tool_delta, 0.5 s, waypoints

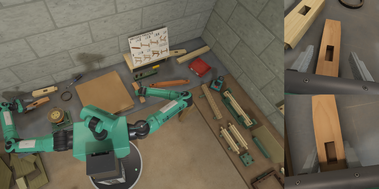R 36 1498 831, -21 87 45, 91 0 41, 44. L -892 1469 667, 64 62 46, 59 1 -81, 71. Base. Camera 1527, 4 88 47, 100 -5 0

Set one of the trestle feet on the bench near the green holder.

R498499503500500500490 L493499510499501499489 B500500500
